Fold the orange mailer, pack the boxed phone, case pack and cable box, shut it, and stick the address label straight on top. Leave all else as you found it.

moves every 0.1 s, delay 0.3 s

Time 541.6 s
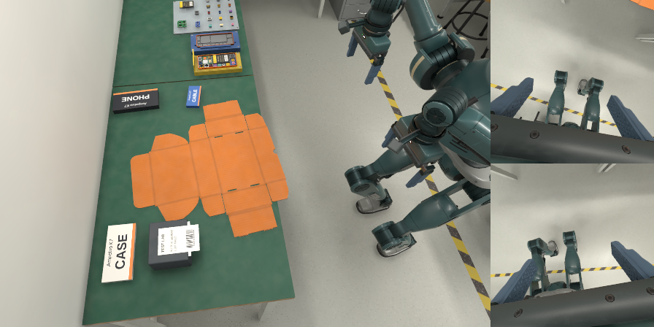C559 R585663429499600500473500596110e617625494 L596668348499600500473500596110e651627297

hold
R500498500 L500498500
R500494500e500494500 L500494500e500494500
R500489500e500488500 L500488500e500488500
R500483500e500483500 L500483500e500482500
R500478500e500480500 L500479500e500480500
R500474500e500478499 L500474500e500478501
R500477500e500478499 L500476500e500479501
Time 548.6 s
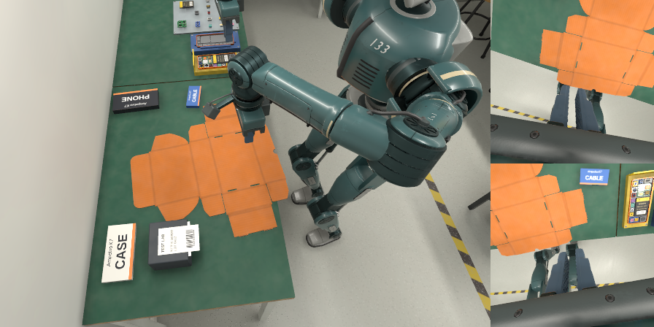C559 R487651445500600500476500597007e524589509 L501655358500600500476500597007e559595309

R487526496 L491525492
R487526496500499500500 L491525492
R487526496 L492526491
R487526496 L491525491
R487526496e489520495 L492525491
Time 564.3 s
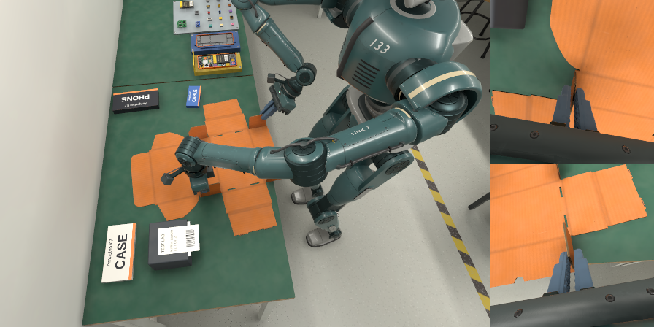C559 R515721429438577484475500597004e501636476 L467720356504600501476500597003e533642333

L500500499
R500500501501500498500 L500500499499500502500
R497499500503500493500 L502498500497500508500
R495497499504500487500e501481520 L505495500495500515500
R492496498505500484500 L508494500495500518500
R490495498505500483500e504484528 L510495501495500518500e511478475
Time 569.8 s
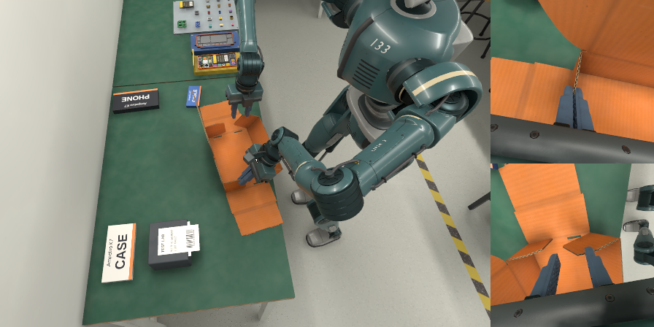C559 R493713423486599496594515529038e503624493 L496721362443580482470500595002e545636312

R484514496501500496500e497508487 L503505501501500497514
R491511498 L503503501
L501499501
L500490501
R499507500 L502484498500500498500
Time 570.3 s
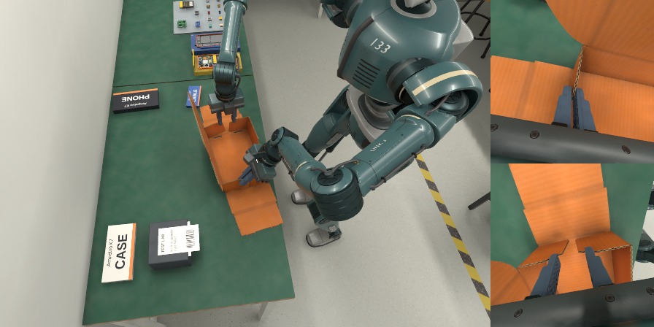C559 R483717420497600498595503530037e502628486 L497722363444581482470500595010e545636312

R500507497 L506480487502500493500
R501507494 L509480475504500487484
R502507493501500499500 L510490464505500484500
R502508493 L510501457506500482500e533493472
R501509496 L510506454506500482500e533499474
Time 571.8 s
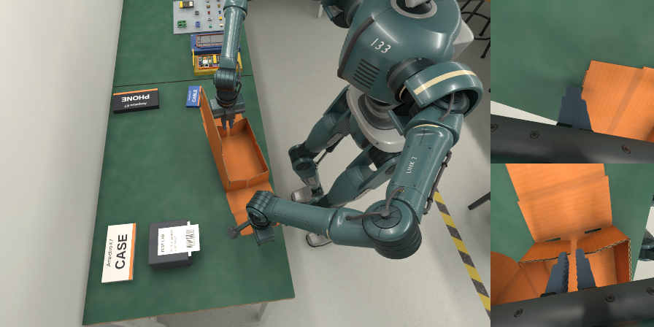C559 R484720417497600498596504529012e501630482 L510731322500600500470500595000e566633293

hold
hold
R499511501 L501503505500499499500
R499514501 L502502510500498499500
L501501511
L499500507501500500500
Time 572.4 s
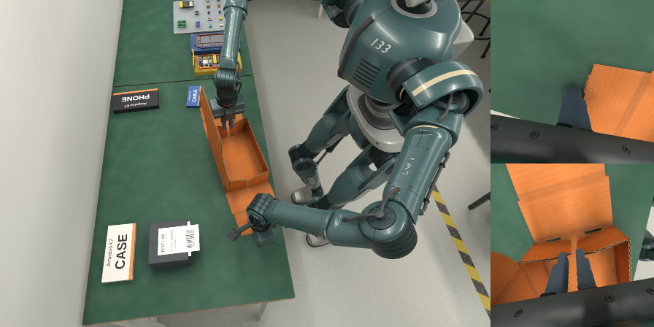C559 R484720417496600498596504529012e501630482 L510734322499600499470500596000e565637294

L498495504505500501500
L498489505509500502500
L497482507511500504500
L495478510512500506500
L494477515513500507500
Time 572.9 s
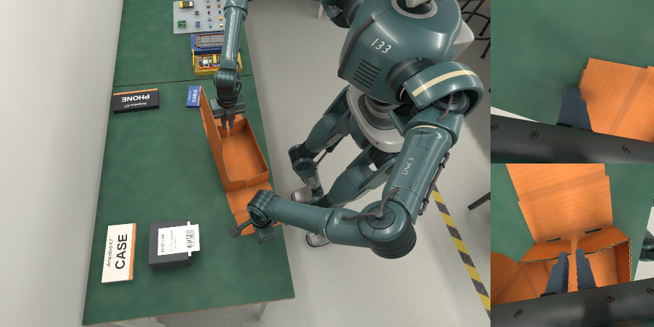C559 R484720417496600499596504529012e501630482 L511733324499600501469499595000e565636294

L492479519514500507500
L491484523516500508500
L490490525517499509500
L490497524517499509500
L491502521517499509500
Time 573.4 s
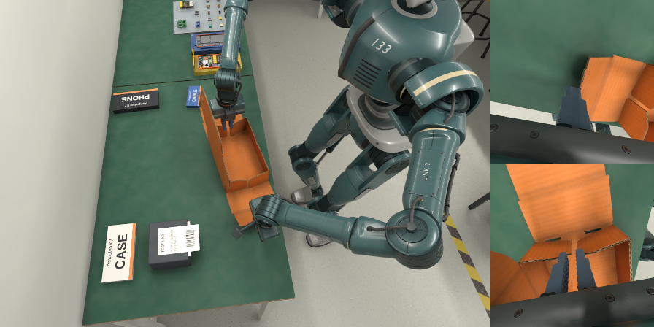C559 R484720417496600499596504529012e501630482 L510722329489597522469476592000e575634289

L493511513516497509500
L495518505512496509500
L496521500506495508500
L496518500501495507500
L496503504499497504500e498497500
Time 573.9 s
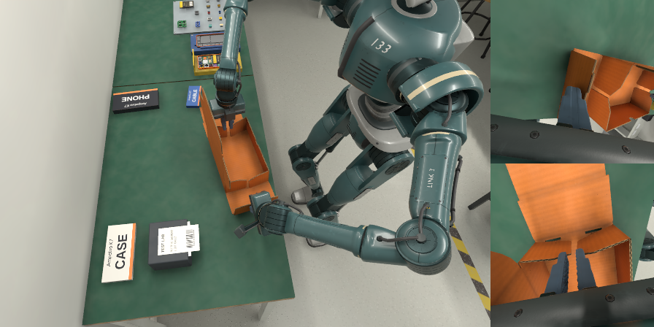C559 R484720417496600498596504529013e501630482 L506721340473583549474444579000e582641287

L496487510499499502510
L493480514501497503507
L492480516501495506512
L490483518500495507500
L489486520499495506518
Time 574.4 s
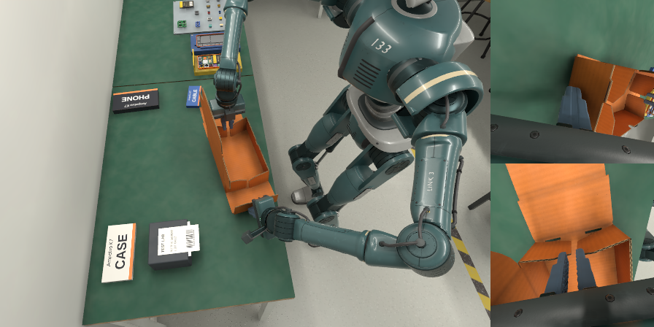C559 R484720417496600499596504529013e501630482 L504725341461577551476438575000e584643287

L489490521499495506500
R500513502 L490494521499495506500
L490497522498496504510
L489500525496498501500
L490502521496499499500
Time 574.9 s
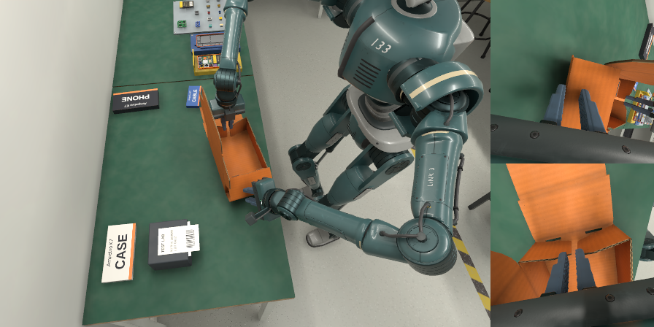C559 R484720417496600498596504529012e501630482 L501716350448572546477436573022e581638287

L494503510
hold
hold
L495505510494500497500
L492507518488500495516
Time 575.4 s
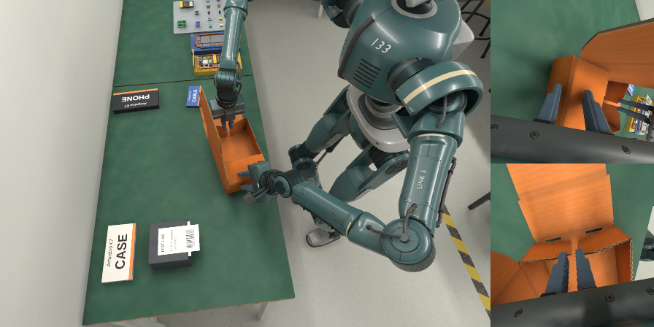C559 R484720416496600498596505529012e501630482 L497715360443572541476438575032e577646290

L493512516484500494500
L496517508482500494517
L497520502482500494500
L498521496482500494490
L500520493481500493500
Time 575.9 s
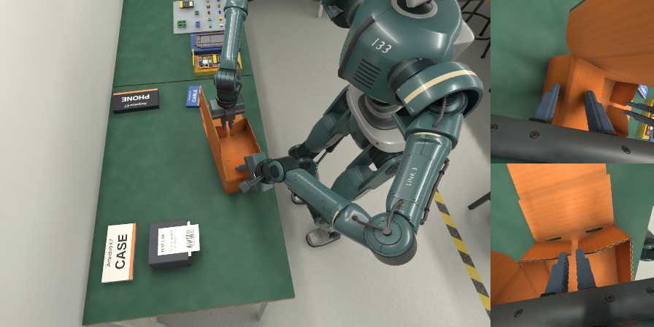C559 R484720416496600498596505529012e501630482 L495716365447579530473450582042e569647294

L500517492481500494481
L500513491481499496500
L500511490482499498481
L498506492483499503500
L496504491485499508490
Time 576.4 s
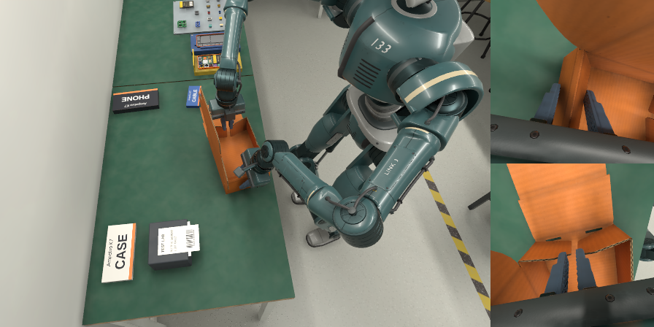C559 R484720416496600498595505529013e501630482 L496725365456590503470482594032e556649303

L493502492489500511492
R500513503501500499506 L493502493492500511500
R500509503 L493503494494499508500
R500505503 L494504495
R499504504 L495508495
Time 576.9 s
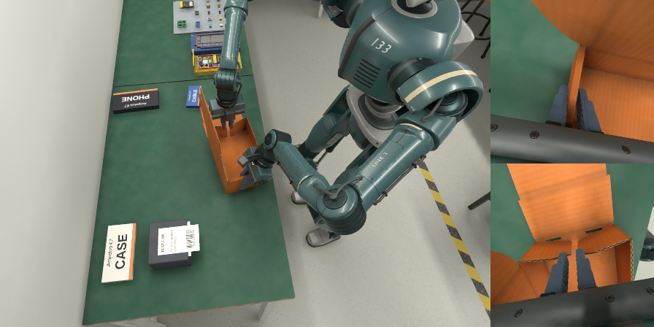C559 R484720416496600498595505530013e501630482 L496727363449584481470503595013e550651310

L496513496497499501492
L497517496497499500500
L497521497496499499497
L497524497
L497526497
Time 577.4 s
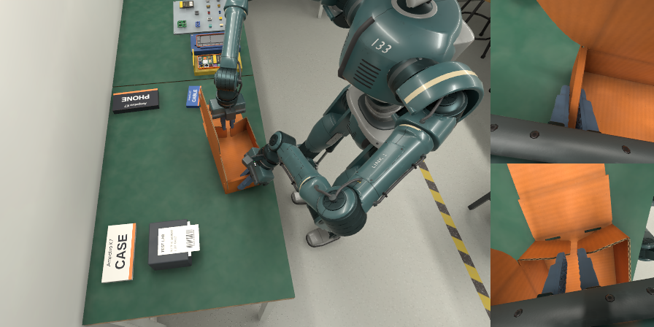C559 R484719416496600498595505530017e501630482 L495727362442579480470502595009e551652309

L498525497496499497505
hold
hold
hold
hold
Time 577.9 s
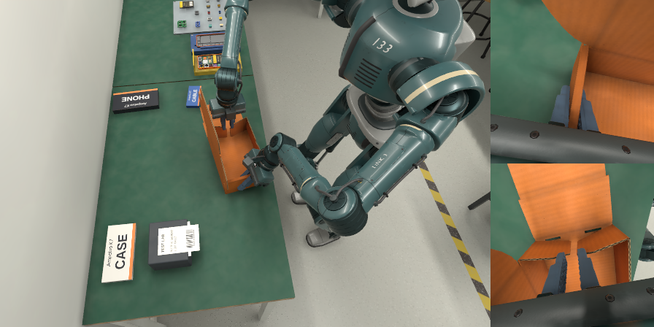C559 R484719416495600498595505530017e501630482 L495728362442579480470502595010e551653310

R499504502501500499505 L497510497496499500510e494501507
R499503502 L496500497496499500497
R499502503 L495496498497499502489
hold
R500505502500500499500
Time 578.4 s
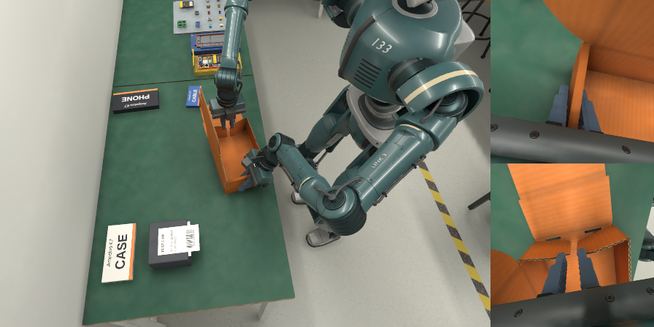C559 R484719416496600498595505530018e501630482 L495729362444580479470504595018e550653310

R500505501
hold
L498501498496499502497
hold
L498502498497499501504
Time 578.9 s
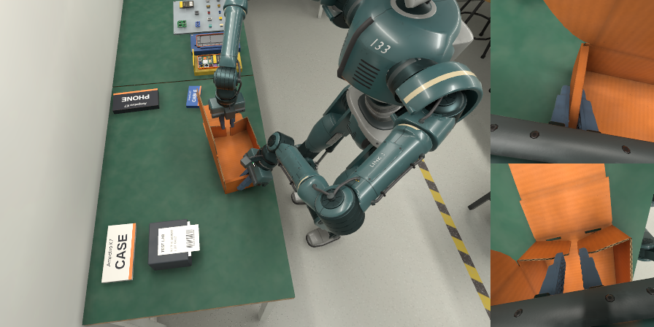C559 R484719417496600498595504530022e501629482 L494728362444580480470503595009e550651310

L498505498
L498509498
L498513498
L498517497
L499520497
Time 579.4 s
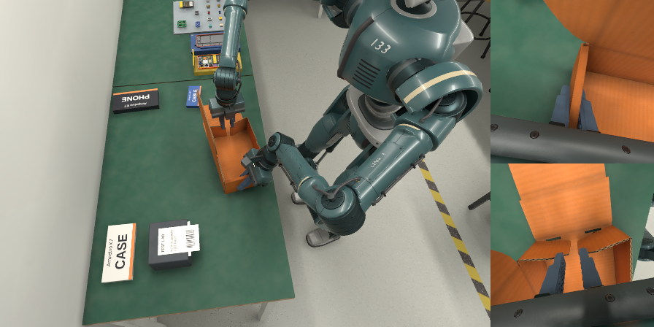C559 R484719417496600498595504530022e501629482 L494728362443580480470503595009e550652310

L499523497
L499523498496499499500
hold
hold
R501493502 L499511497496499499510
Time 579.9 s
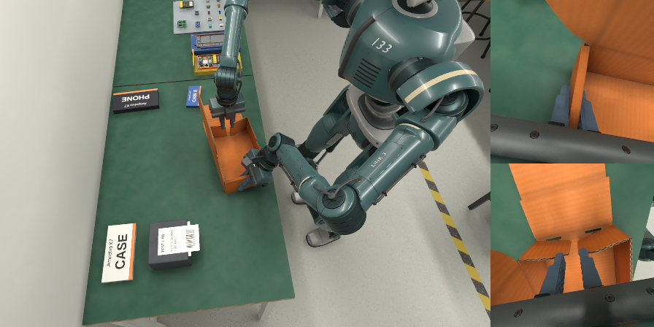C559 R484719417495600498595505530022e501629482 L494729362442579480469502595010e550652310

R504482505 L499503497496499499505
R511477518 L498500498
R518480530500497500500 L497500498497499503489
R513489524501478500500
R504497508502457500500e502494506
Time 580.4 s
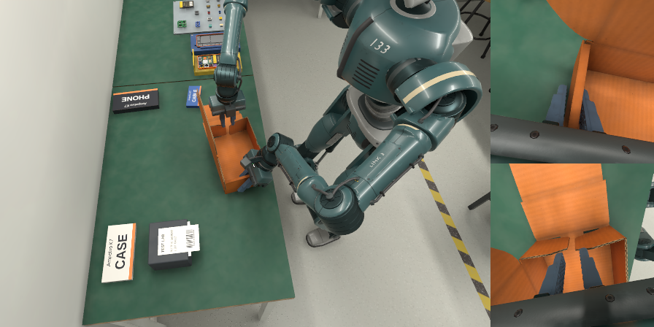C559 R484715418496600499595504530023e501627484 L495729362445580479470504595018e550652310

R499501500502447500500e500496499 L498502498
R498502501501448501477 L499502498497499501496
R494503512501461500500
R489505522501475500500
R486506527500481499500
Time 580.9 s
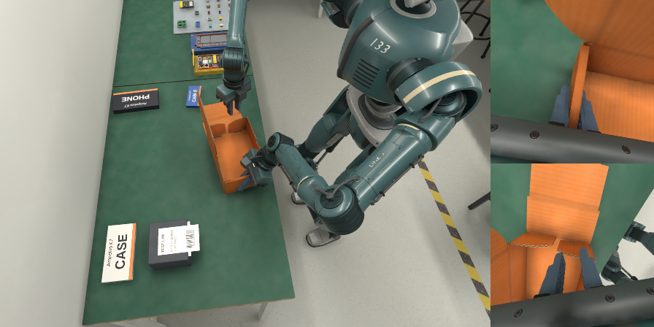C559 R490709426497600499574503567023e504622493 L494729362443580479470504595010e550652310

R485506528500482499500
R486506528501483500500
R486506528501483500500e507501516
R485506528500483499500e507501515
R485507527500483499500e507503514
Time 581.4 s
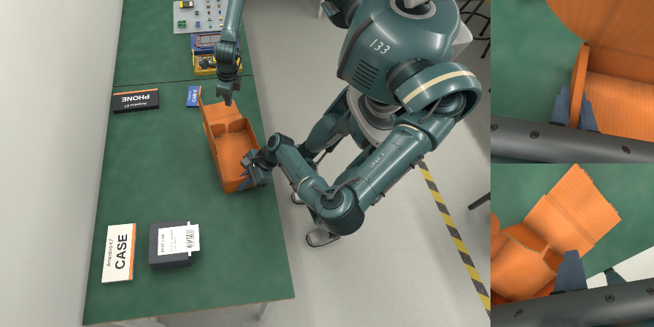C559 R484712437498600499521502598000e507624502 L494729362443580480470503595009e550652310

R484510525500483500500e505506510
R481512522501483500500e503507506
R479515519501483500500e499508499
R478519515500485500500
R482530511500491500500
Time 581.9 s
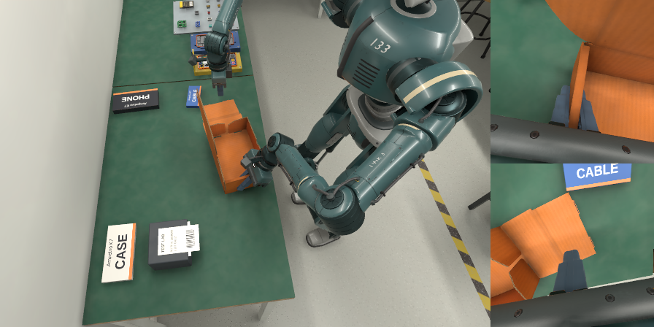C559 R476715452500600499489501599000e511626510 L494729362443580480470503595009e550652310

R487538508
R493532504
R498521501
R500514500
R500511500
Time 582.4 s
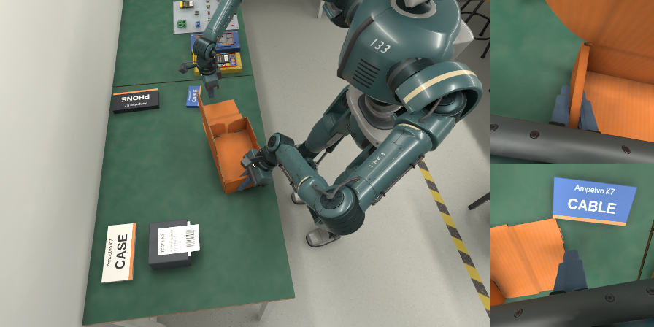C559 R467729460501600500469500595000e509633507 L494729362443580480470503595009e550652310

R500508499
L498502498
hold
hold
R502505494
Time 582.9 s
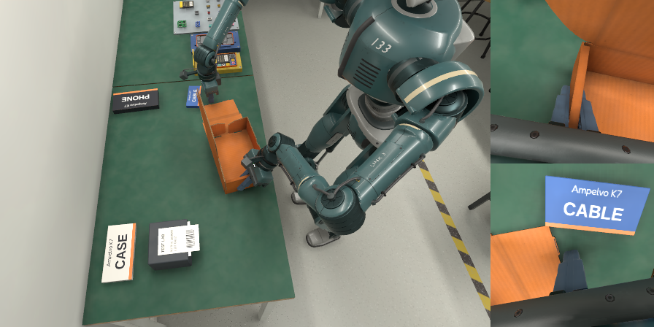C559 R466735461500600500469500595000e508637505 L494729362443580479470503595009e550652310

R503503490
R504502488
R503501491
R503496493495499498500
R503490492491499497500
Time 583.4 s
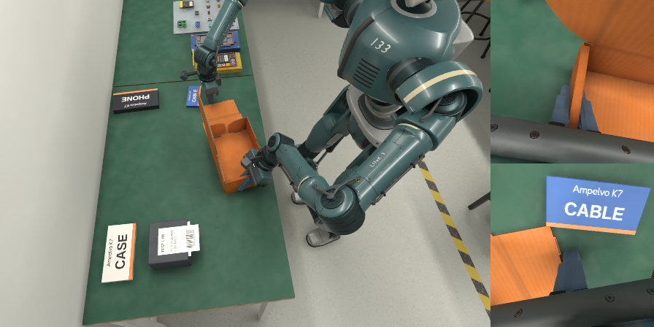C559 R466735460500600501469499595000e508637504 L494729362443580480470503595009e550652310

R503482490487500497500
R504477488485500497500
R503476487485500497500
R505479485485500497500
R506484481484501497500e507500511
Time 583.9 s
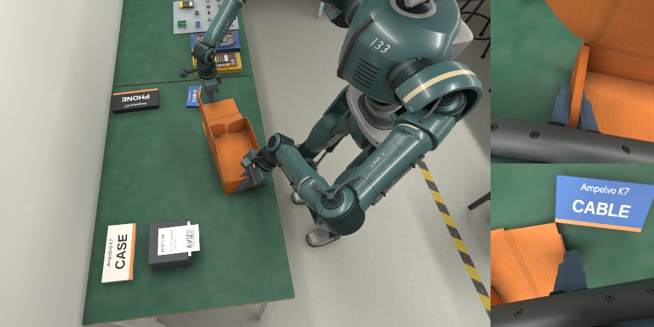C559 R467731457502600491469510595000e510636508 L494729362443580479470503595009e550652310

R506489479482501497500
R505496480482501497500
R505501482482502497500
R503506488486502499500e509521507
R500509495490502500500e510525506
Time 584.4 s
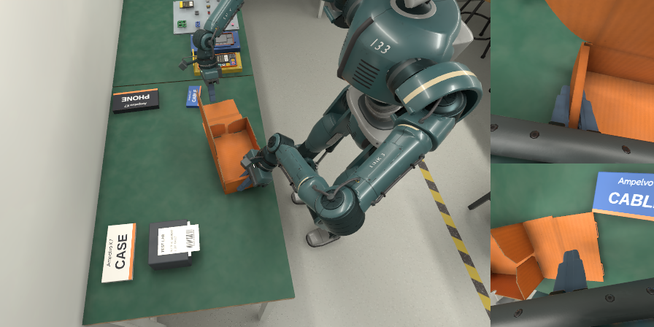C559 R470721448507592462471538588000e514637516 L494729362443580480470503595009e550652310

R500509495492501500500e513533505
R499509497493502501500e519542505
R498513502495504503500e520538505
R497517503496505505500e517525505
R499506497498504504500e510511504
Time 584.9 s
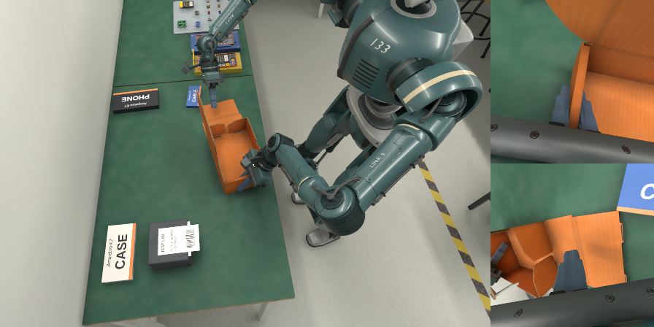C559 R472724442508580441474559577000e519649519 L494729362443580480470503595009e550652310

R502489492499502502510
R503479488498502502507
R503479485495504504512
R504482483495506505500
R505485481497506506522
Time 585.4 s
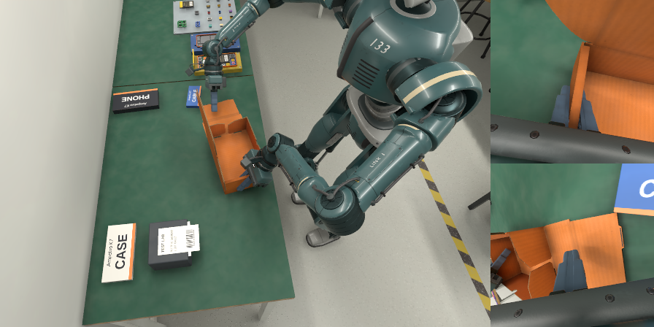C559 R472726441499577436476562575000e527660521 L494729362443580480470503595009e550652310

R505489479497506507500
R506493477497506506525
R508496475499504504500
R509499473502501503515
R509502474507500503500
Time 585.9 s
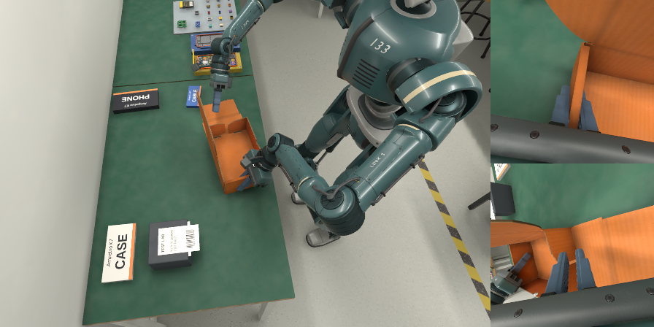C559 R474717431485572432476564573016e528658524 L494729362443580480470503595009e550652310

R508504477511500503508
R505507484514500504500
R502512493516500505500
R501516499517500506500
R499518502518500506492
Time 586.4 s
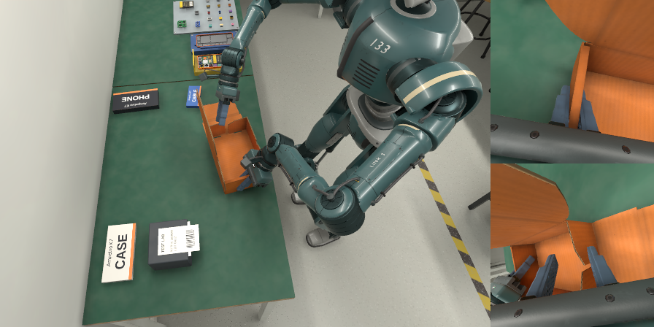C559 R478717417478576439474556579048e523660517 L494729362443580480470503595009e550652310

R498518504518500506500
R498516505518500506484
R498512506516500507500
R497509507515500508481
R496506506511500511500
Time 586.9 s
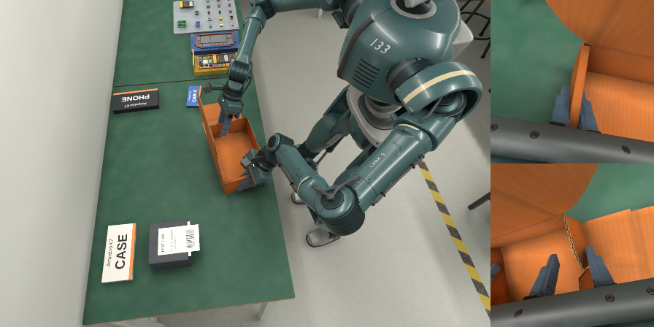C559 R478725416469588465470525592040e517663506 L494729362443580480470503595009e550652310

R495501503507500514490
R496499501503500515500
R496499499498500514500
R497500499497500509500
R498501500
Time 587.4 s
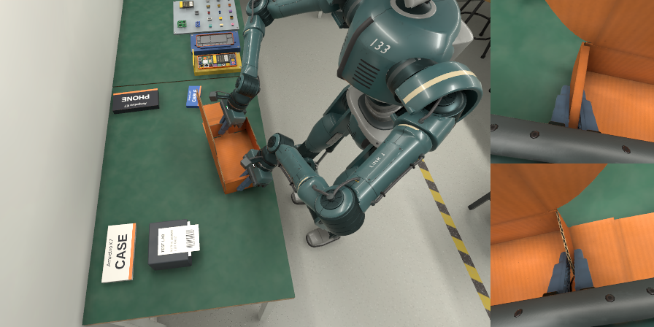C559 R476729419452587487468497595007e514665499 L494729362443580480470503595009e550652310

R499505500
R500509500
R501512500500500500500
R502515501
R503518502e501503498
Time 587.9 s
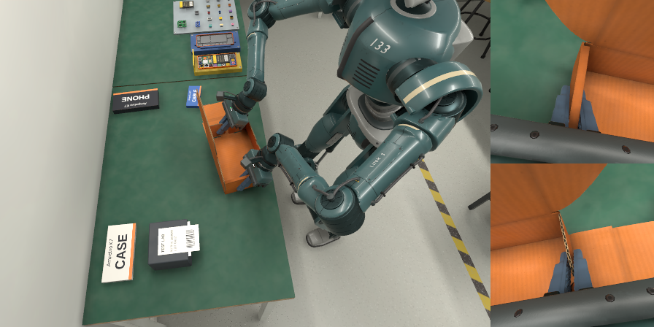C559 R475729419440579485469494595007e516667499 L494729362443580480470503595009e550652310

R504519503e499501498
R505518503
hold
hold
R502509502501500499515
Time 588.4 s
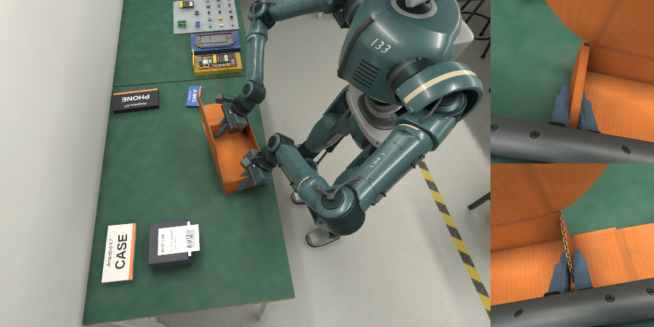C559 R474731418439578484469495595007e515667498 L494729362443580480470503595009e550652310

R500502500501500500527
R500499500
R501494501500500501500
R506478503501500498500
R511462506502500494500
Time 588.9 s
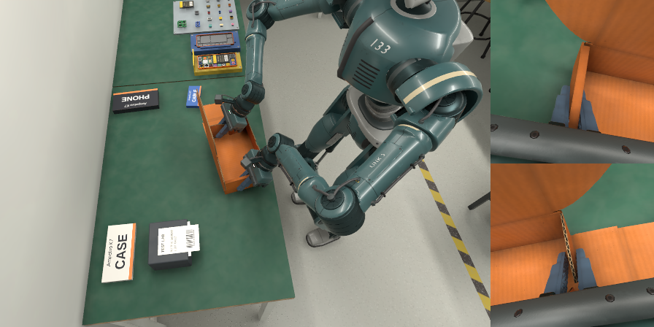C559 R474731417441579485469495595014e514667497 L494729362443580480470503595009e550652310

R512461513503500488500
R508468522504500484466
R500483533505500482500
R492498542504500482500
R487505546504501482500
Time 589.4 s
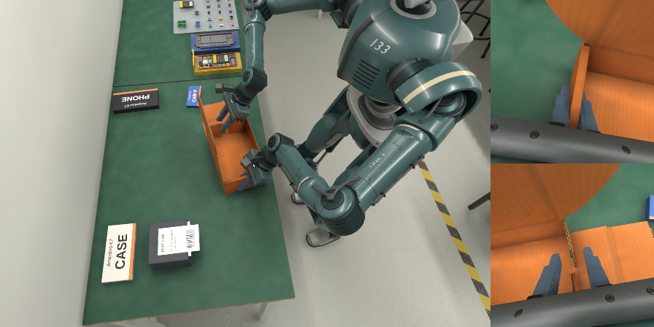C559 R478718420448585487469495595034e512660501 L494729362443580480470503595009e550652310

R486506546505501482500
R486507545505500483500
R485511543504500484500
R481519539503501487500
R479523532502501491500
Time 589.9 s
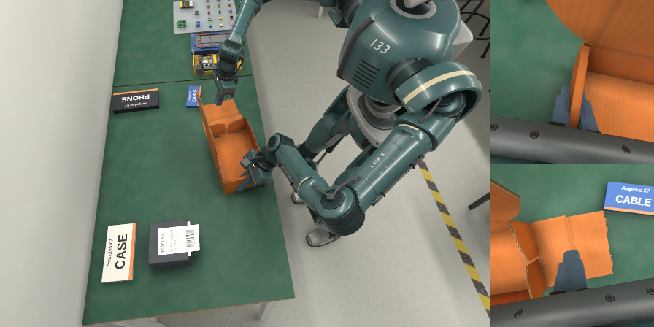C559 R475715442479598495469498595000e515650513 L494729362443580480470503595009e550652310

R486517519501500495500
hold
hold
hold
hold
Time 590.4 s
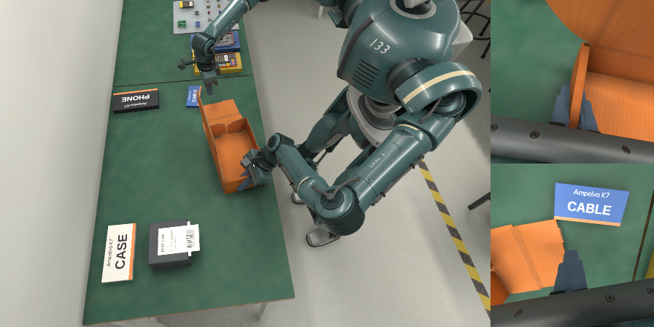C559 R466723461501600499469501595000e516651514 L494729362443580480470503595009e550652310

hold
R500500500
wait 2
R500517501
R501532501
R501528501
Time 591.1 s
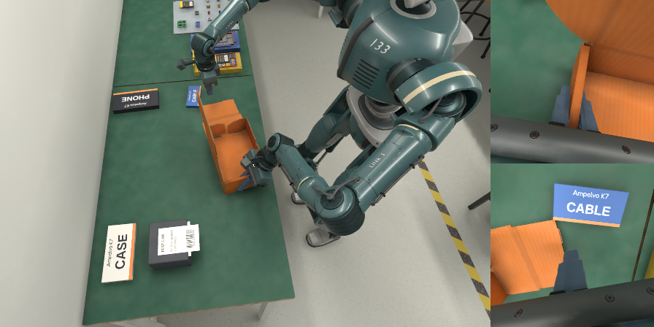C559 R466723461500600499469501595000e516651514 L494729362443580480470503595009e550652310

R500514500
R500509500
R500510500
R500507500
hold
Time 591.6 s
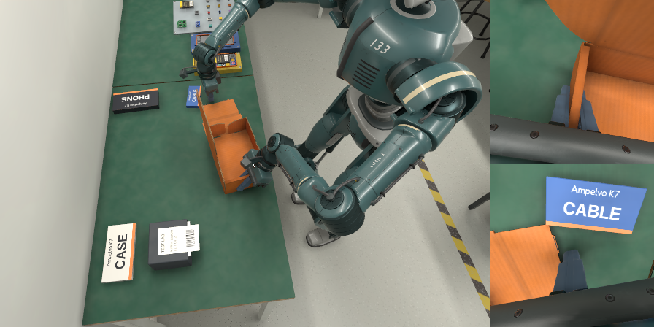C559 R467734461500600500469501595000e516655512 L494729362443580480470503595009e550652310

R500506500
R500506500500500500500
hold
R500506499
R501504494
R503503488
R503502486
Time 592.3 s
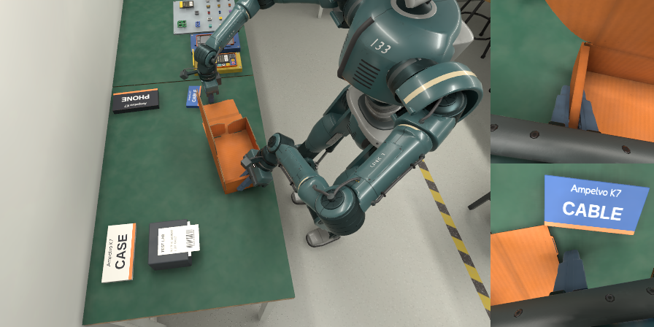C559 R467735461500600500469500595000e516655511 L494729362443580479470503595009e550652310

R503501490
hold
hold
R501501495
hold
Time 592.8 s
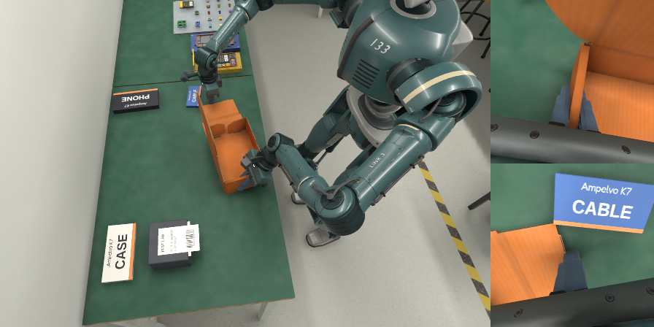C559 R467735459500600501469499595000e515656510 L494729362443580479470503595009e550652310

hold
R502501494
R502499493
R502495492495500498500
R502490492491500497500
R503483491487499497500
R503479489485499497500
R505478484485500497500
R506480481484500497500
R507484478483500497500
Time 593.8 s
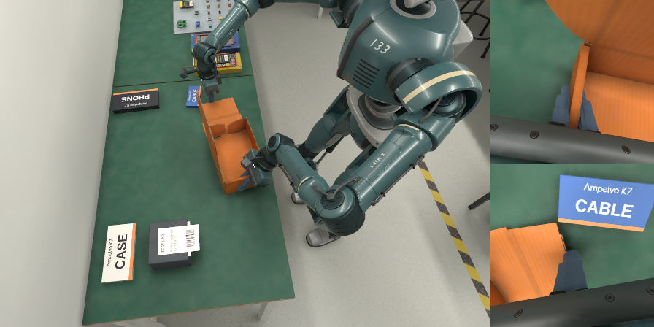C559 R468731457502600491470509595000e517655513 L494729362443580479469503595009e550652310

R507489476481501497500
R507495475480501497500
R506501480481502497500
R503509487482503498500
R500517492484503500500
